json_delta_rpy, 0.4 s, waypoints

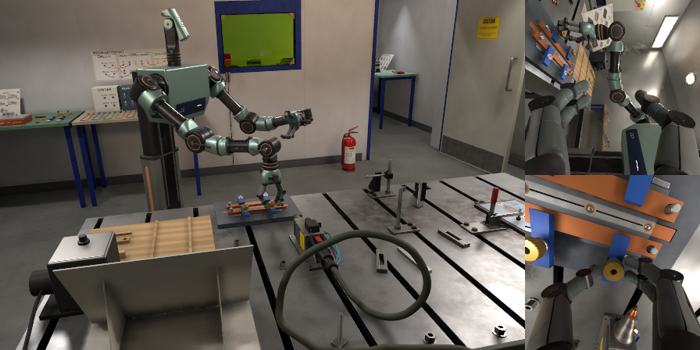R 645 -203 68, 0 0 -100, 54 84 0, 33, tips 0 -26 146, 12 24 146, -12 24 146. L 546 144 295, -6 -100 -4, -7 -3 100, 64, tips 0 41 146, 12 -40 147, -12 -40 147. Base. Camera 1295 -1477 707, -45 83 -34, 89 46 -4

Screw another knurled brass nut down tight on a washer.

{"right": {"position": {"x": 2.2, "y": -0.8, "z": 0.7}, "rotation": {"roll": 0.0, "pitch": -0.2, "yaw": 53.7}, "thumb": {"thumb_x": 0.0, "thumb_y": 0.2, "thumb_z": 0.0}, "index": {"index_x": 0.0, "index_y": 0.1, "index_z": -0.1}, "middle": {"middle_x": 0.0, "middle_y": 0.3, "middle_z": 0.0}}, "left": {"position": {"x": -0.1, "y": -0.1, "z": 0.1}, "rotation": {"roll": 0.1, "pitch": -0.1, "yaw": 0.0}, "thumb": {"thumb_x": 0.0, "thumb_y": -0.6, "thumb_z": -0.4}, "index": {"index_x": 0.0, "index_y": 0.3, "index_z": 0.1}, "middle": {"middle_x": 0.0, "middle_y": 0.3, "middle_z": 0.1}}, "base": {"forward": 0.0, "left": -0.1, "turn_left": 0.0}}
